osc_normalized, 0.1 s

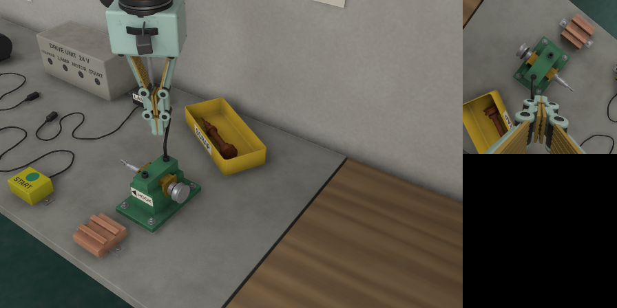R 577 584 944, 0 0 -100, -87 -50 0, 0. Camera 1135 33 1482, -45 64 -62, 82 58 1

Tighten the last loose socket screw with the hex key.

[0.021, -0.006, 0.023, 0.000, 0.000, 0.000, 0.73]
